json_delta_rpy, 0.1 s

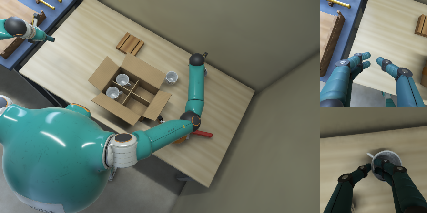R 635 -474 821, 33 -18 -93, -35 -94 6, 3, tips 0 -12 146, 12 8 148, -12 9 148. L 478 282 983, 42 -1 -91, -1 -100 1, 13, tips 0 15 145, 12 -15 147, -12 -14 147. Base. Camera -31 -305 1991, 32 -2 -95, 26 -96 11

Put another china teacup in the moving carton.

{"right": {"grip": 0.00, "thumb": {"thumb_x": 0.0, "thumb_y": 10.4, "thumb_z": -5.8}, "index": {"index_x": 0.0, "index_y": -8.4, "index_z": -3.6}, "middle": {"middle_x": 0.0, "middle_y": -7.2, "middle_z": -3.8}}}
